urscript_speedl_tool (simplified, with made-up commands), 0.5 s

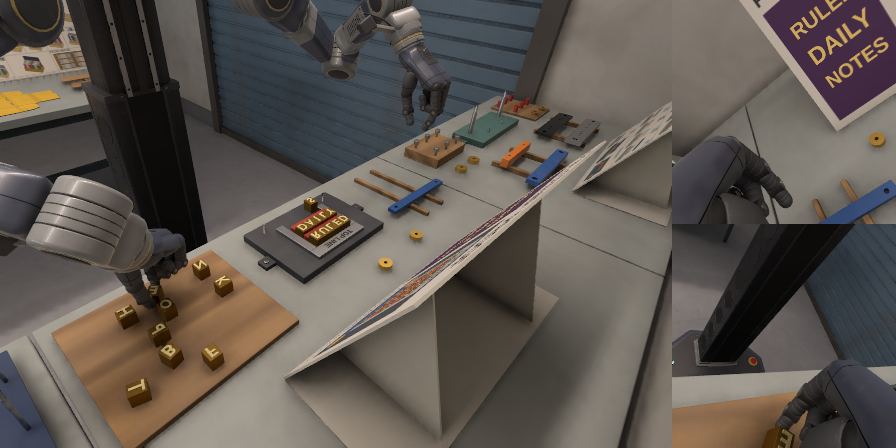R -248 425 396, 0 100 0, -11 0 99, 8, tips 15 31 124, 15 63 125, 7 43 73, -10 40 65, -21 39 59. L 179 281 744, 0 100 0, -74 0 67, 10, tips 15 -29 124, 15 -64 125, 6 -43 74, -10 -40 66, -21 -39 60. Base. Camera 1305, 3 59 81, 100 -5 0

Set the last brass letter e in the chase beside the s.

right: speedl(in_tool([-0.021, 0.019, -0.070, 0.01, -0.01, 0.22]), a=5)
right: rq_move(255)
right: set_thumb([0.000, 0.007, -0.001])
right: set_index([0.001, -0.005, -0.001])
right: set_middle([0.000, 0.000, -0.008])
right: set_ring([0.000, 0.000, -0.007])
right: set_little([-0.001, 0.000, -0.007])
left: speedl(in_tool([0.000, 0.000, 0.000, 0.00, 0.00, 0.00]), a=5)
left: rq_move(230)
left: set_thumb([0.000, 0.000, 0.000])
left: set_index([0.000, 0.000, 0.000])
left: set_middle([0.000, 0.000, 0.000])
left: set_ring([0.000, 0.000, 0.000])
left: set_little([0.000, 0.000, 0.000])
set_base([0.000, 0.000, 0.000])
